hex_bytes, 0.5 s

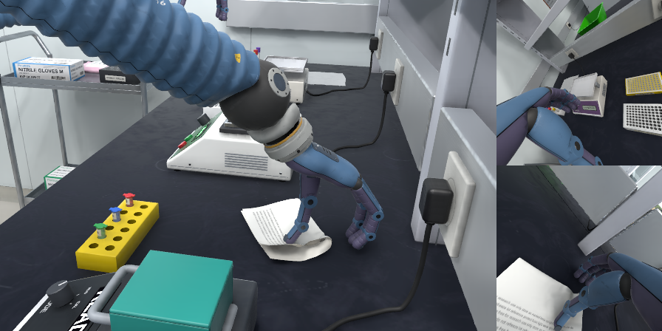R 114 355 570, 3 100 1, 100 -3 6, 75, tips 15 -4 142, 23 87 142, 6 86 142, -11 87 137. L -122 128 1250, 0 100 0, -83 0 -56, 116, tips 15 27 139, 23 -111 142, 6 -111 142, -10 -112 137. Camera 373, 1 40 92, 100 -2 0

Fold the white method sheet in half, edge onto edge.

8A07CE7D26EC84A4175A28008008008008008008008008008008008007FE8008008008007FF000800800800800800800800800800800800800
